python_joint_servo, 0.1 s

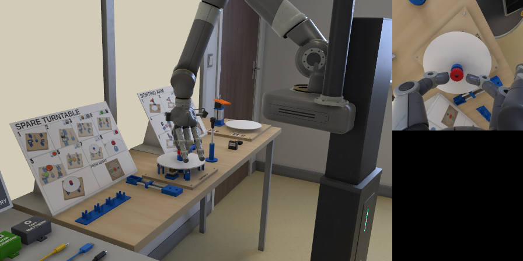R joints -15 41 8 120 -23 22 -120, 478 166 898, 1 0 -100, -88 47 -2, 34, tips 0 -29 158, 30 125 157, 0 28 160, -30 125 157. Torso joints 883. Base. Camera -430 1189 1356, 61 -75 -27, -77 -64 3
arm.servo_j([-0.266, 0.720, 0.133, 2.101, -0.402, 0.378, -2.090])
arm.gripper.move(0.034)
arm.move_thumb(0.000, -0.029, 0.158)
arm.move_index(0.030, 0.125, 0.157)
arm.move_middle(0.000, 0.028, 0.160)
arm.move_ring(-0.030, 0.125, 0.157)
torso.move(0.883)
base.move(0.000, 0.000, 0.000)

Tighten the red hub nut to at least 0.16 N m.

arm.servo_j([-0.169, 0.733, 0.237, 2.099, -0.599, 0.411, -2.412])
arm.move_index(0.030, 0.124, 0.157)
